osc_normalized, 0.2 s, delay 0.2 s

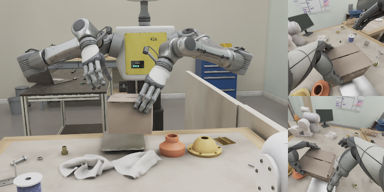R 650 -177 273, 7 44 -90, 98 -18 -1, 104, tips 7 -28 125, 25 131 122, 7 132 122, -11 133 118. L 663 -66 199, -9 -47 -88, -99 14 2, 104, tips 10 4 133, 25 -118 131, 6 -117 132, -11 -118 128. Camera 1698 -123 455, -97 7 -22, 7 100 -2

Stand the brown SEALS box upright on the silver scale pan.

[-0.037, -0.186, 0.045, 0.002, -0.002, 0.019, -1.00, 0.000, 0.000, 0.000, 0.000, -0.002, 0.006, 0.000, -0.006, 0.008, 0.003, -0.008, 0.007, 0.000, 0.000, 0.000, 0.000, 0.000, 0.000, -0.73, 0.000, 0.000, 0.000, 0.000, 0.000, 0.000, 0.000, 0.000, 0.000, 0.000, 0.000, 0.000]
